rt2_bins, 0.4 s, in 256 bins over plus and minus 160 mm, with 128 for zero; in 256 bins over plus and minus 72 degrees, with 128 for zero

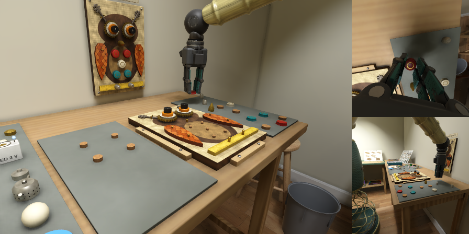R 817 -369 851, 0 0 -100, -43 -90 0, 25. Camera 288 202 1008, 69 -64 -34, -67 -74 3

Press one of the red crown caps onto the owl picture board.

0 72 174 139 128 127 145 224
